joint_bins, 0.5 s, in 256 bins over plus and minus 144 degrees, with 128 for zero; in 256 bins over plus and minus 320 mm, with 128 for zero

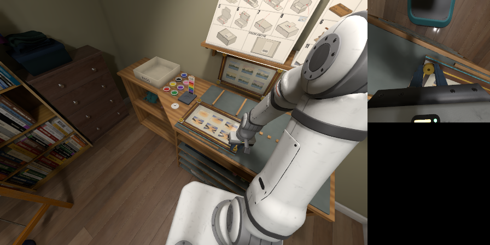R joints -2 18 140 0 21 -9, 395 14 887, 1 0 -100, -20 98 0, 24. Torso joints 501. Base. Camera -4 173 1526, 59 19 -78, 30 -95 0

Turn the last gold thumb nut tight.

128 128 128 128 128 185 36 128 128 128 128
